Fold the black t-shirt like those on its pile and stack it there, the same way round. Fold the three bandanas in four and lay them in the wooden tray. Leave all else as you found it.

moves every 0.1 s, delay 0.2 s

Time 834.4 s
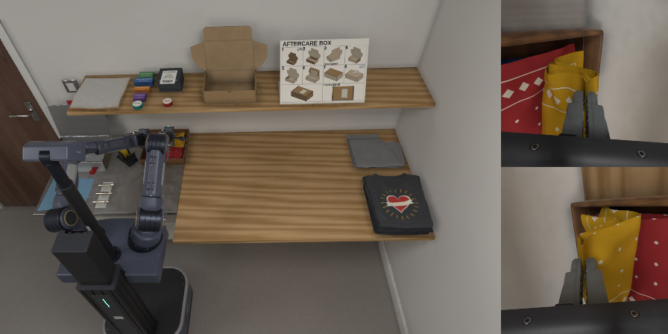C549 R377878650501564577496577436004e387791544 L341884653508563577504422563003e278819562

R500511489493499501500 L501507490493500501500
R501510490494499500500 L500507490494500501500
R501510490494499500500 L500507489494499500500
R500510490494500500500 L500507489494499500500
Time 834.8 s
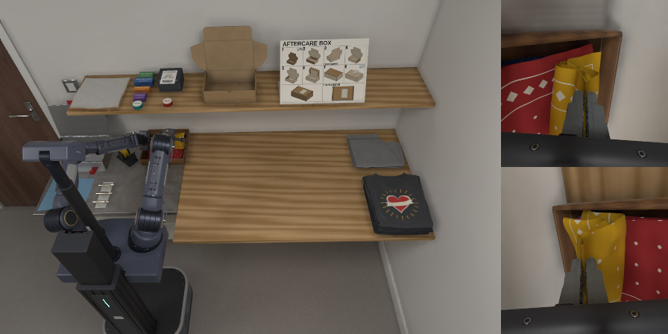C549 R377882646500571571496571429004e394793544 L341887649507570571504429570003e278820562

R500510490493500500500 L500508489494500500500
R500510490493499500500 L500508490493500500500
R501509491494499500500 L500508490493499500500
R500509491494500500500 L500508490493499500500
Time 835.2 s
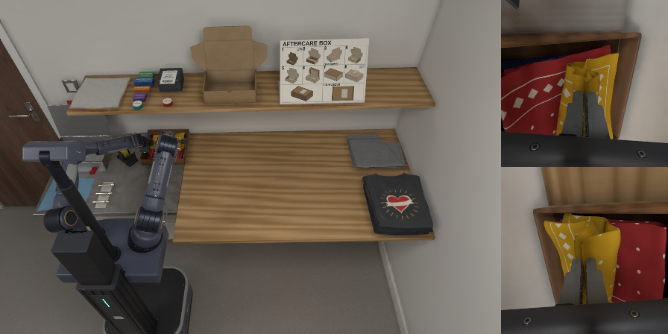C549 R378887642499577564496564423004e399796545 L341891645507576564504435576003e278820562

R500509491493500500500 L500508490494500500500
R500510491493500501500 L500507490494500500500
R501510490493499501500 L500507489493499500500
R500510490493499500500 L500507490493499500500
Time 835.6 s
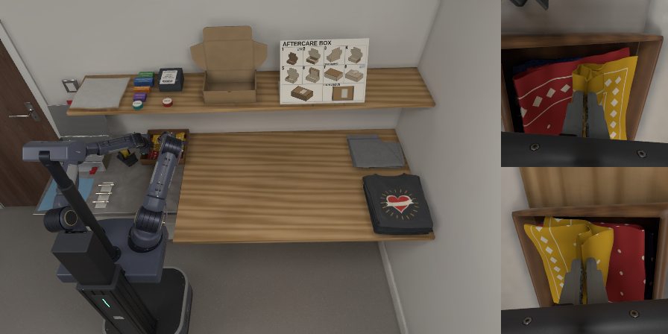C549 R378891639499583556497556417004e403798545 L341895641506582557503443582003e278822563

R500510490494499500500 L500508490493500500500
R500509491494500500500 L500508490494500500500
R500509491494500500500 L500507489494499500500e500509502
R500509491494500500500 L500507489494499500500
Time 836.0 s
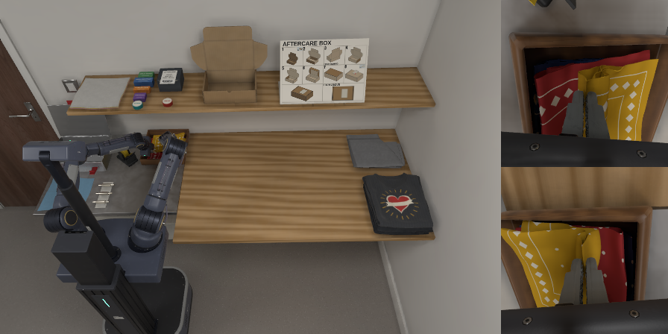C549 R378896635497588548497548412004e406802546 L342898637505588548503452588003e278824563

R500508491495499500500 L499506491495500500500
R500506492495499500500 L499505492496500500500
R500505494 L499503494497500500500
R500503496498500499500 L500502495497500500500
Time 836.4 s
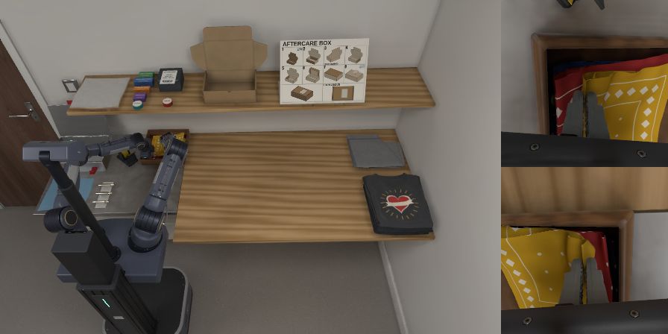C549 R378900632497591540498540409004e407804547 L342901633505591541502459591003e278826564

R500501497
R500500498499500500500
L499499499
hold
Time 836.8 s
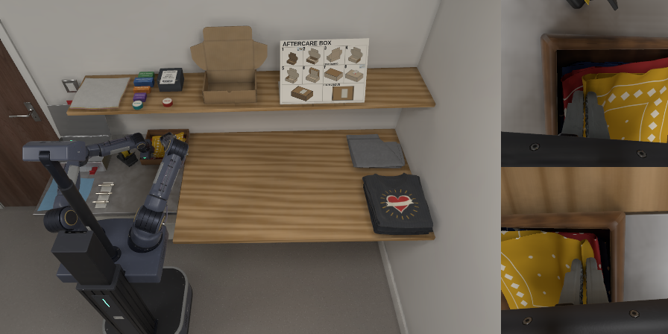C549 R378902630497593537498537407004e407805548 L342903631505593537503463593003e278827564

hold
R498498498501501500500 L498499497500499500500
R498497496 L498498495
R499497495 L498497495499500500500
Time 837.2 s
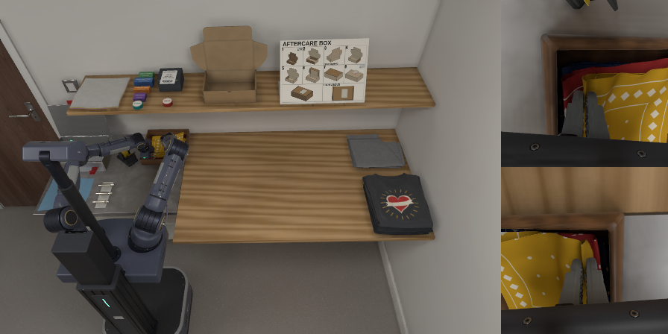C549 R378902630497593537498537407004e407805548 L342903631505593537502463593003e278827564

R499498496499500500510 L499498495498500500510
R499498497498500500509
hold
R500499499
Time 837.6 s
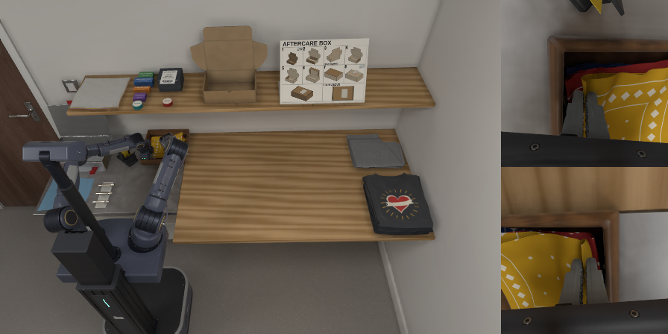C549 R378901629497593537497537407004e407804547 L341902629504593536502464593003e278826564

hold
L500499499
hold
hold
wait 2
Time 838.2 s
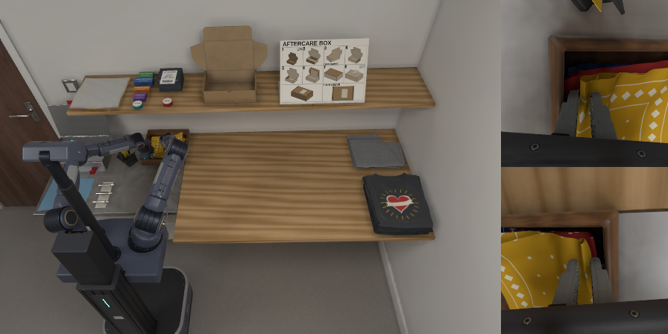C549 R378901629497593536497536407013e407804547 L341902629504593536502464593013e278826564

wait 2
R500497498 L499496499
R500495498 L499494498
R500492497501500499500 L500490497
R500489496 L500488496501501500500
R500485494 L500484494
R499483492501499500500 L499484492501500500500
